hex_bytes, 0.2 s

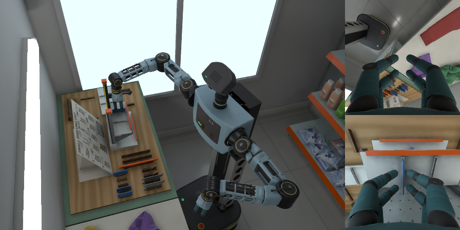R -311 1422 1387, -2 100 -6, 24 -5 -97, 16, tips 18 -16 131, 19 16 131, -19 16 131, -19 -16 130. L 163 1360 683, -11 99 6, -48 0 -88, 15, tips 19 15 131, 19 -16 131, -19 -15 131, -19 16 131. Base. Camera 1611, 2 73 68, 100 -2 0

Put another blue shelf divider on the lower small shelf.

801805750800800800DAC800800800800800800800800800800800800800800800800800800DE4800800800800800800800800800800800800800800800
